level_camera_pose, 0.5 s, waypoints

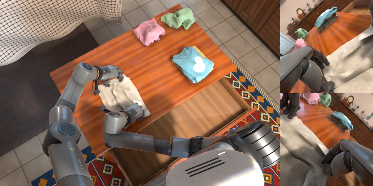R -41 1054 294, 0 100 0, 76 -1 65, 0, tips 17 46 121, 24 56 125, 6 55 124, -13 50 121. L -139 1042 462, 2 100 1, -85 3 -53, 46, tips 16 -16 124, 26 -78 125, 6 -78 125, -15 -78 121. Base. Camera 1834, -1 93 36, 100 1 0
R490764324500600500576499565000t500500500i500500500m500500500r500500500 L465760366502600501415503447046t500500500i500500500m500500500r500500500 B500500500

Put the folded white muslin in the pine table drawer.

Rt504523487i498481491m500492496r500501500 L465764366502600501415503447046r500501500
